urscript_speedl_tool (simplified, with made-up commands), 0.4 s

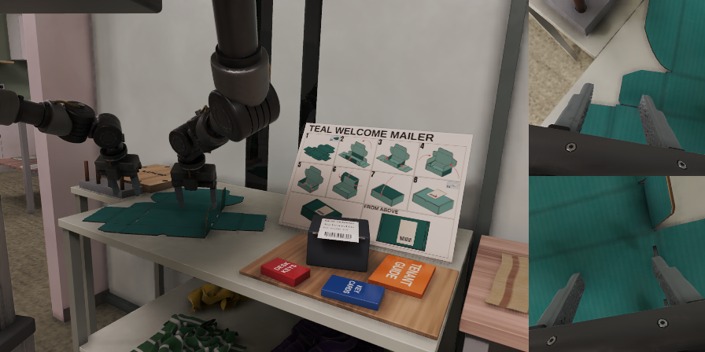R -177 312 1025, 3 93 38, 100 0 -8, 82. L -398 300 1096, 4 89 45, 99 0 -10, 55. Base. Camera 350, 1 22 98, 100 -3 0

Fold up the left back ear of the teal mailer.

right: speedl(in_tool([-0.028, -0.004, 0.057, 0.00, -0.01, 0.00]), a=5)
right: rq_move(66)
left: speedl(in_tool([0.013, -0.075, 0.044, 0.01, 0.04, -0.04]), a=5)
left: rq_move(127)
set_base([0.000, 0.000, 0.000])
